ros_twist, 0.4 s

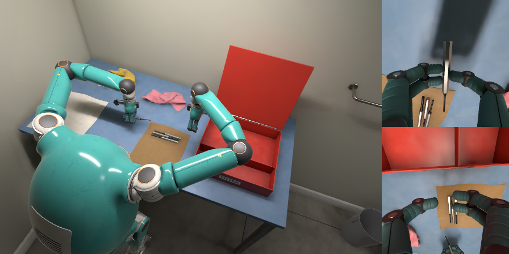R 469 -223 148, 1 -1 -100, -99 -12 -1, 23, tips 0 -20 130, 12 19 131, -12 19 131. L 417 114 46, 0 0 -100, 94 34 0, 8, tips 0 14 129, 12 -11 130, -12 -11 131. Base. Camera -192 -463 1053, 57 22 -79, 45 -89 7

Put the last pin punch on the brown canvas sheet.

right_twist: {linear: {x: 0.000, y: 0.000, z: 0.000}, angular: {x: 0.00, y: 0.00, z: 0.00}}
right_gripper: {position: 0.022}
right_thumb: {thumb_x: 0.000, thumb_y: 0.000, thumb_z: 0.000}
right_index: {index_x: 0.000, index_y: 0.000, index_z: 0.000}
right_middle: {middle_x: 0.000, middle_y: 0.000, middle_z: 0.000}
left_twist: {linear: {x: -0.007, y: -0.178, z: -0.008}, angular: {x: 0.00, y: 0.01, z: -0.26}}
left_gripper: {position: 0.000}
left_thumb: {thumb_x: 0.000, thumb_y: 0.000, thumb_z: 0.000}
left_index: {index_x: 0.000, index_y: 0.000, index_z: 0.000}
left_middle: {middle_x: 0.000, middle_y: 0.000, middle_z: 0.000}
cmd_vel: {linear: {x: 0.000, y: 0.000}, angular: {z: 0.000}}
